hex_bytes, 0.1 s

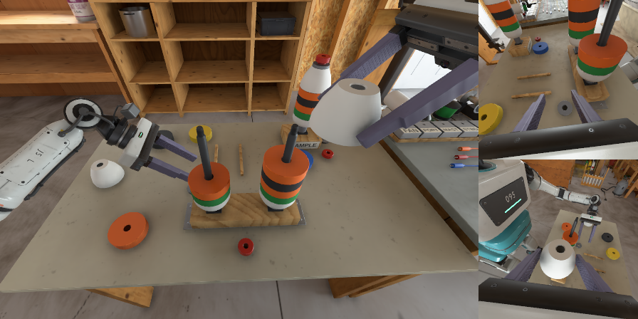R 152 149 229, -69 70 -15, -20 1 98, 89. L -139 401 352, 72 69 5, 7 1 -100, 66. Base. Head 0 46. Camera 489, 0 72 69, 100 0 0

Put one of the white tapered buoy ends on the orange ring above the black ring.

86E8768907A77FC84C6787B98247F78167FF7E07B4800800800800800
